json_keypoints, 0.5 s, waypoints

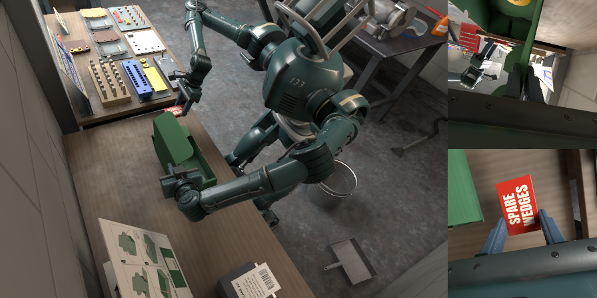R 389 -225 866, 36 -1 -93, -2 -100 0, 51. L 548 73 936, -13 -90 -42, 99 -13 -2, 8. Base. Camera 740 542 1647, -40 -50 -77, -86 49 13
{"right": {"points": [346.4, -224.0, 977.8, 390.1, -190.0, 865.6, 388.4, -260.9, 865.9]}, "left": {"points": [562.8, 181.3, 986.6, 561.7, 71.6, 935.9, 533.4, 75.3, 936.5]}, "base": [0.0, 0.0, 0.000]}

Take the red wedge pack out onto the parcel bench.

{"right": {"points": [346.5, -229.9, 910.4, 390.2, -198.7, 798.1, 388.5, -264.8, 798.6]}, "left": {"points": [563.1, 181.3, 986.7, 557.6, 72.2, 935.9, 537.8, 74.8, 936.5]}, "base": [0.2, -0.1, 0.000]}
